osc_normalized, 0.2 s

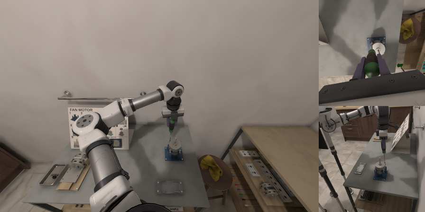R 666 -190 262, 0 0 -100, -9 -100 0, 29. Base. Camera 255 -20 707, 79 -19 -58, -23 -97 0

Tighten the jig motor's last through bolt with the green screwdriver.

[0.001, 0.003, 0.050, -0.003, 0.001, -0.016, 1.00, 0.000, 0.000, 0.000]
